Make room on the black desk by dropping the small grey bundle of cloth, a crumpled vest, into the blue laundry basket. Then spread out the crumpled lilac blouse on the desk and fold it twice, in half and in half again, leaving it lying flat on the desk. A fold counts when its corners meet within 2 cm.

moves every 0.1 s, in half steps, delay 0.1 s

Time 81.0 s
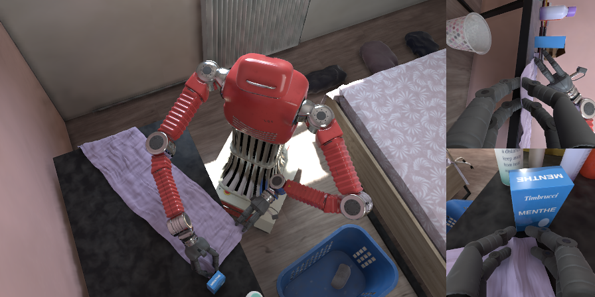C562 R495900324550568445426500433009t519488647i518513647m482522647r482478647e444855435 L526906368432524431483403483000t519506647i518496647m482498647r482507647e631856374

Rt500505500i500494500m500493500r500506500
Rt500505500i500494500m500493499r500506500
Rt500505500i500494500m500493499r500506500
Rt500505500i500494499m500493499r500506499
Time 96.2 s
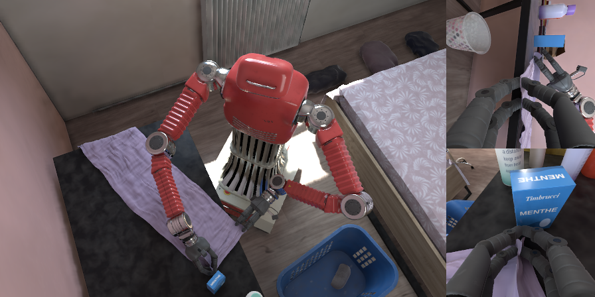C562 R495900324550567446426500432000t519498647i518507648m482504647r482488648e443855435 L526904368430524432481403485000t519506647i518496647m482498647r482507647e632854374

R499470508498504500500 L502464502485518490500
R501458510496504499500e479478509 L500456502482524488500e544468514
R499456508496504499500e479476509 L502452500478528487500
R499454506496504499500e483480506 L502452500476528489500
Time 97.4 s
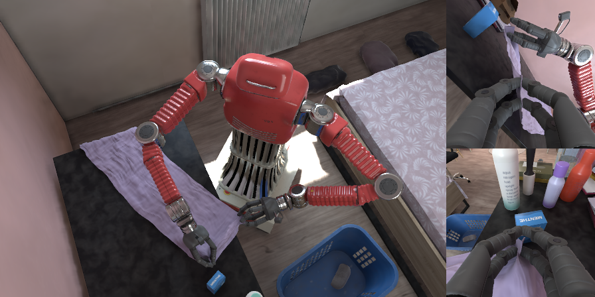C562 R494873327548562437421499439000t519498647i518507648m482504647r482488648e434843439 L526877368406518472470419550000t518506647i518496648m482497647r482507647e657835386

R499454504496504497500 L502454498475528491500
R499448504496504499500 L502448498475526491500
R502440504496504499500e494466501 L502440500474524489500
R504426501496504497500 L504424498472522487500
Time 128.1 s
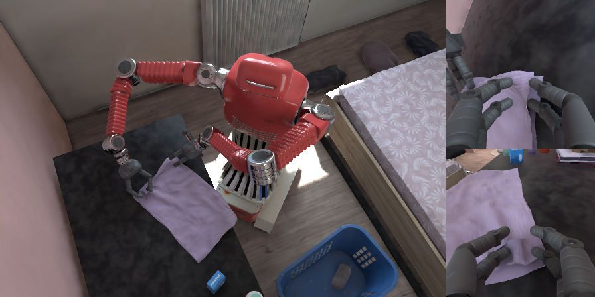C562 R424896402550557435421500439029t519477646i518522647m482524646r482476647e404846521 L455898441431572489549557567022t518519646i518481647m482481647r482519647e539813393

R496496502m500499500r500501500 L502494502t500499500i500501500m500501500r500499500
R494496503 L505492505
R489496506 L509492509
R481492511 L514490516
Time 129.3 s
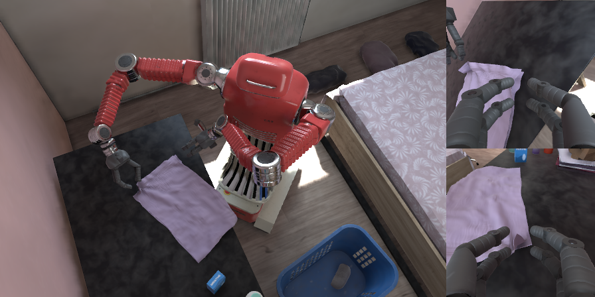C562 R413885409550563441428492431030t519477646i518523647m482523646r482477647e404842523 L470889450430571490540550577019t518518646i518482647m482482646r482517646e543811390

R498476502499494508500 L514486502508494501500
hold
L502496502
hold
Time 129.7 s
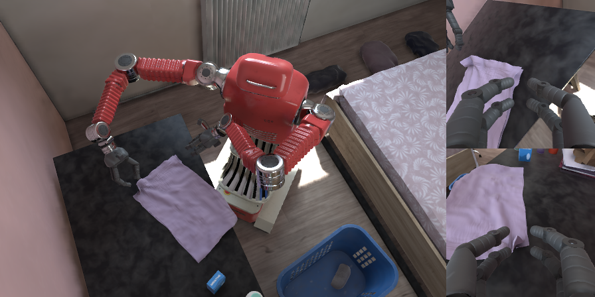C562 R412881409549566443431489428030t519477646i518523647m482523646r482477647e404841522 L473887450430571491536546581019t518518646i518482647m482482646r482517646e546812388

hold
R500498502500498498500t500502500i500497500m500498500r500502500 L499498492502496500500
R500500500t500504500i500495500m500495500r500505500 L499498478504490499500
R498504500502496498500i500495500 L499496458506484499500e522498483
R498508500502494498500t500504500i500495500m500495500r500505500 L496496440508478499500e529500478
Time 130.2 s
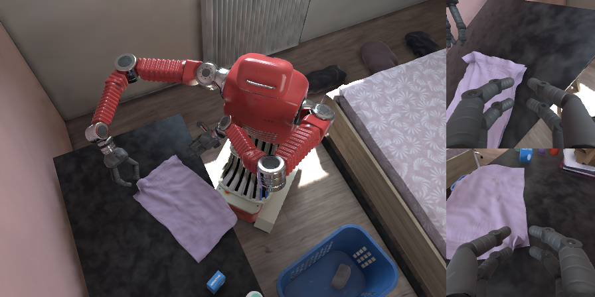C562 R412882409551565444432490427022t519480646i518519647m482520646r482481647e404842521 L473887445431571488531544584019t518518646i518482647m482482646r482517646e548812386

R496510501502492498500t500504500i500495500m500495500r500505500e498504484 L494496426512472498500e539504473
R496512499501490496500t500504500i500495500m500495500r500505500 L495496414514468496500e543508470
R496512499501490496500t500504500i500495500m500495500r500505500 L496494410514466496500e543506472
R496516501501490496500t500504500i500495500m500495500r500505500 L496496410516466498500e543508474
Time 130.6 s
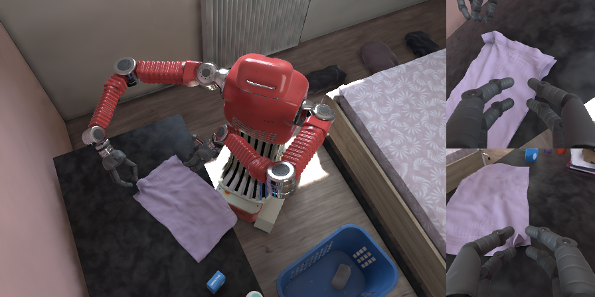C562 R411885409556565448437493422012t519485646i518513647m482514646r482486647e403844517 L471887426437575480511535593019t518518646i518482647m482482646r482517646e557813379

R496512501502492498500t500504500m500496500r500504500 L495494412514468498500e540502479
R498514500502492498500t500504500m500497500r500503500 L494494410514466498500
R498514500501490496500t500502499i500495498m500495498r500505498 L495496412514466496500
R496516501503490496500t500507497i500487495m500488495r500513495 L494496410516466496500
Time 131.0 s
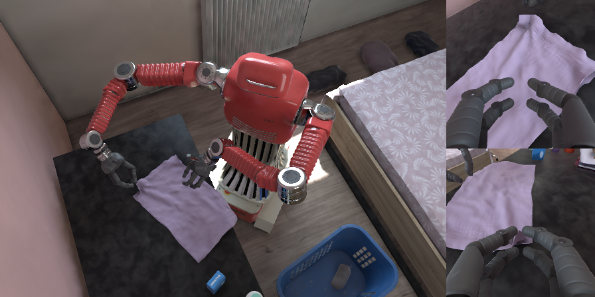C562 R411888409561564453442495419005t519489646i518510647m482510646r482490647e403845514 L470886409443578474490525596019t518518646i518482647m482482646r482517646e563814376

R496512499501490496500t500499500i500499500m500501500r500501500 L495494412514468498500
R496512501502492498500t500503499i500496498m500496498r500504498 L494492410514468498500
R496514501502492498500t500501501i500500499m500498500r500502500 L494494410514466498500e513502494
R496514499501492496500t500505498i500494497m500492497r500507497 L495496412514466496500
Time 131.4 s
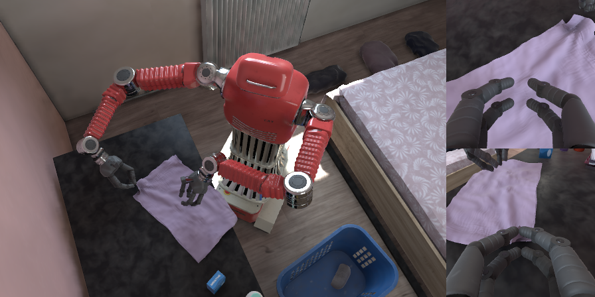C562 R409892409566562459448498415000t519491645i518505645m482507645r482494645e404848508 L469886386453583470464513592019t518518646i518482647m482482646r482517646e569816373

R501512496501492496500i500495498 L497498412514468496500
R505510495502494498500t500499501i500504502m500503501r500497501 L499504413514468498500
R513508492502496500500i500505502 L501510415512470498500
R517506490500498500500r500497501 L504516421510472499500
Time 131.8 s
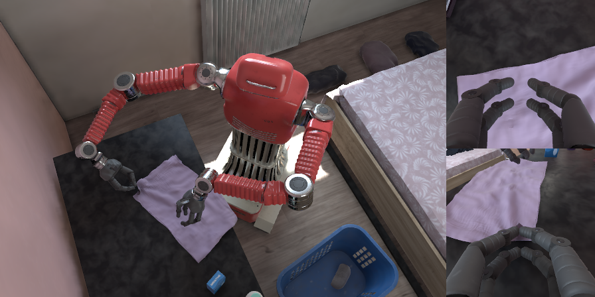C562 R411895407569561463452500412000t519491646i518507646m482508646r482492646e404850504 L468888367463587469443505582019t518518646i518482647m482482646r482517646e570819372

R521504487500498500500 L504520425510474499500
R524502485 L505522433510478497500
R524502485 L505518449506484497500
R523500487 L504516465502490500500
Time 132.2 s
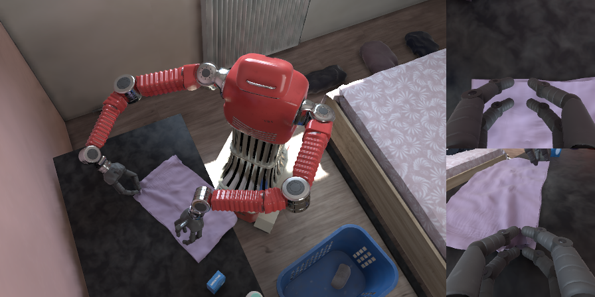C562 R415897404570562463453501412003t519491646i518509646m482509646r482491646e404851502 L469893352470590470430501571019t518518646i518482647m482482646r482517646e568825372

R521500487 L503514479502494500500
R520500485 L503514490
R517502488 L501512496
R515502492 L502512498
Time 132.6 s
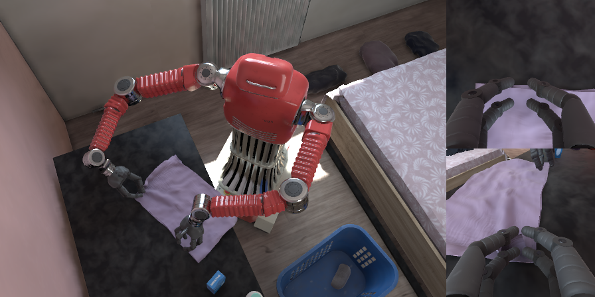C562 R419897400570561463453501412003t519491646i518509646m482509646r482491646e405852500 L470897348471591470428500570019t518518646i518482647m482482646r482517646e567827372

R509504495 L502508498
R504504498 L500506500
R502504500 L500504500
hold
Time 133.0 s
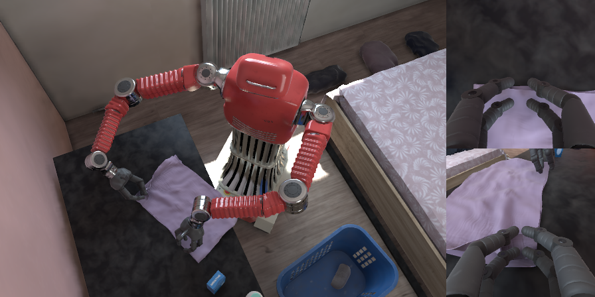C562 R421899400570561463453501412003t519491646i518509646m482509646r482491646e405853499 L470899348471591470428500570019t518518646i518482647m482482646r482517646e567828372

L502498502
hold
hold
hold
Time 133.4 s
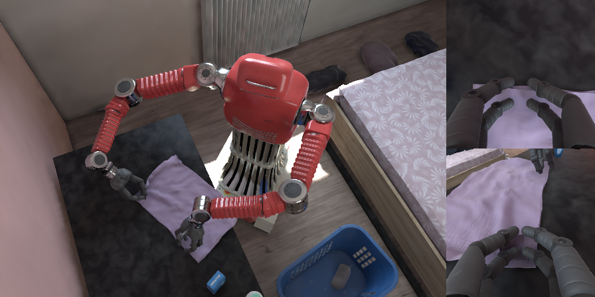C562 R421899400570561463453501412003t519491646i518509646m482509646r482491646e405853499 L470899348471591470428500570019t518518646i518482647m482482646r482517646e567829372

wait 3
R500500502 L500500502
R500502502 L500502502
L500502502
R502500500 L500500500
hold
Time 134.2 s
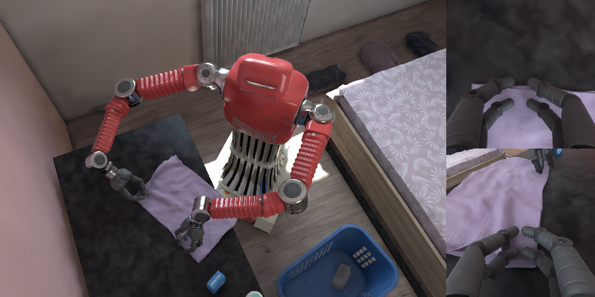C562 R421899400570561463453500412003t519491646i518509646m482509646r482491646e405853499 L470900348471591470428500570019t518518646i518482647m482482646r482517646e567829372

Rm500500501
R500500502
hold
Rr500499500
hold
Rm500501500
Rr500499501 L502498502
L502500502
Rm500502501
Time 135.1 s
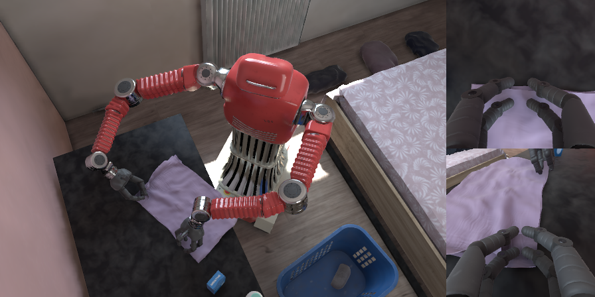C562 R421900399570561463453500412003t519491647i518509646m482509646r482490646e405853499 L470900348471591470428500570019t518518646i518482647m482482646r482517646e567829372

L500500500
hold
Rr500499501 L500500502
R500498502 L500498502r500501500
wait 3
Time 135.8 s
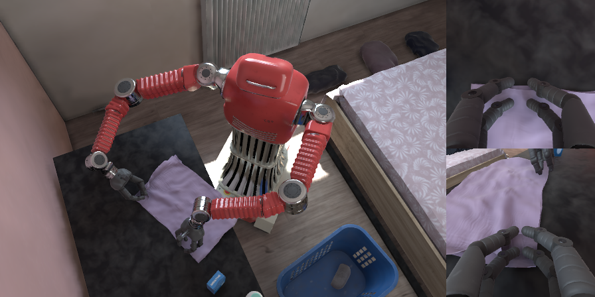C562 R421899400570561463453501412003t519491647i518509646m482510647r482491647e405853499 L470901348471591470428500570019t518518646i518482647m482482647r482518647e567829372

Rr500499500 Lm500499501r500501501
Rm500501500
hold
R500498502 L502498500
R497498504 L504498498r500502500
R493500509 L507498493
R491500509 L509498493
R491498509r500498500 L509498493
